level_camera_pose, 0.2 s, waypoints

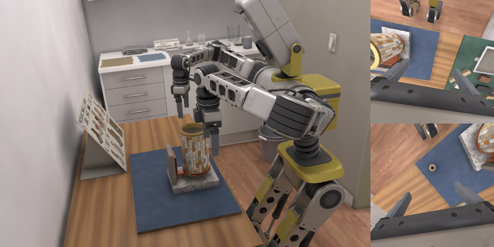R -49 544 1336, 0 100 0, -21 0 -98, 110. L 40 478 894, 0 100 0, 16 0 -99, 110. Base. Camera 1551, -3 42 91, 100 8 0
R488636584500600500479500402110 L510619474500600500516500401110 B500500500

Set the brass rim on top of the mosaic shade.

done
